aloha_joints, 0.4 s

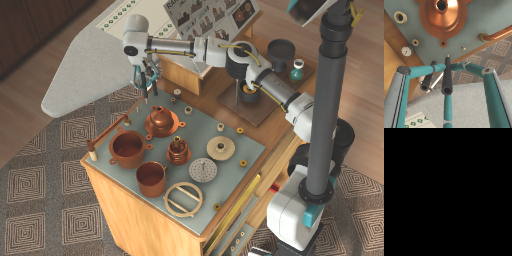R joints 100 20 -91 49 92 -91 -1, 793 -214 123, 3 0 -100, 86 51 3, 11, tips 0 -12 199, 10 6 199, -10 6 199. Torso joints 281. Base. Camera -146 678 1615, 37 -45 -81, -81 -58 -4
[1.745, 0.341, -1.594, 0.856, 1.605, -1.591, -0.017, 0.06, 0.000, -0.012, 0.199, 0.010, 0.006, 0.199, -0.010, 0.006, 0.199, 0.281, 0.000, 0.000, 0.000]

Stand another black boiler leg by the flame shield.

[1.837, 0.611, -1.564, 1.291, 1.654, -1.685, 0.152, 0.00, 0.000, -0.007, 0.197, 0.002, 0.002, 0.196, -0.001, 0.001, 0.196, 0.282, 0.000, 0.000, 0.000]
